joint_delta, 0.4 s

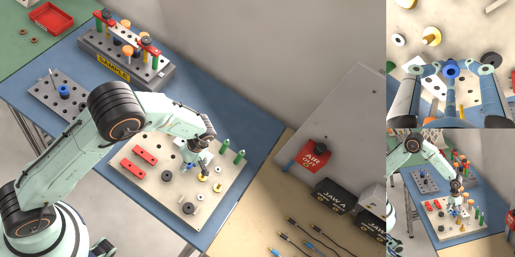R joints 26 31 102 5 40 -150, 436 -223 37, 0 0 -100, -50 86 0, 29, tips 0 -20 146, 20 12 146, -20 12 146. Torso joints 280. Base. Camera -61 -377 1149, 48 18 -86, 57 -81 16

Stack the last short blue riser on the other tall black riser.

R500495499499507501485t500514494i484491492m518490491 B500500500
